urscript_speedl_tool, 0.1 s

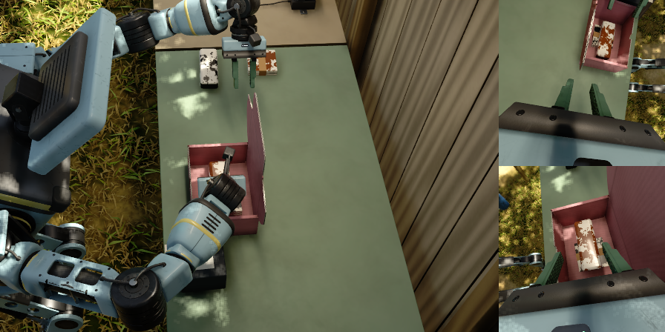R 12 1407 951, -6 75 66, 99 -1 11, 73. L 70 1335 1220, 6 85 -53, -99 0 -11, 32. Base. Camera 1541, 5 81 58, 100 -6 0

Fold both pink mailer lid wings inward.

speedl(in_tool([-0.075, 0.001, -0.237, -0.01, -0.13, 0.01]), a=5) # right
rq_move(84) # right
speedl(in_tool([0.000, 0.000, 0.000, 0.00, 0.00, 0.00]), a=5) # left
rq_move(181) # left
set_base([0.000, 0.000, 0.00])
